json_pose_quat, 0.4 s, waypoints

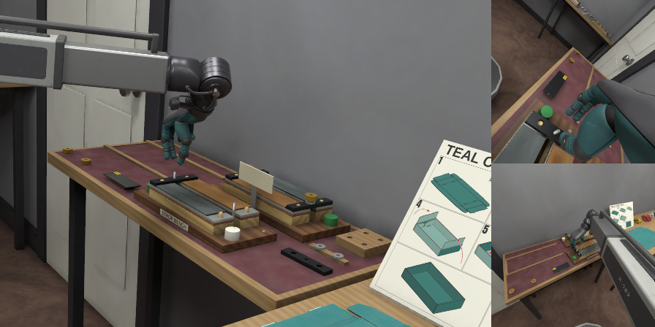R 658 -13 110, 0 1 -100, -26 96 1, 27, tips 15 26 122, 24 69 123, 7 68 123, -8 31 78, -18 32 70. Base. Camera 232 -1396 527, 38 88 -28, 92 -37 9
{"arm": {"position": [0.658, -0.013, 0.110], "rotation": [0.003, -0.133, 0.991, 0.004], "gripper": 0.027, "thumb": [0.015, 0.026, 0.122], "index": [0.024, 0.069, 0.123], "middle": [0.007, 0.068, 0.123], "ring": [-0.008, 0.031, 0.078], "little": [-0.018, 0.032, 0.070]}, "base": [0.000, 0.000, 0.000]}

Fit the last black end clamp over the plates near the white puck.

{"arm": {"position": [0.657, -0.012, 0.110], "rotation": [0.003, -0.133, 0.991, 0.003], "middle": [0.007, 0.068, 0.122], "ring": [-0.009, 0.031, 0.077]}, "base": [0.002, -0.017, 0.000]}
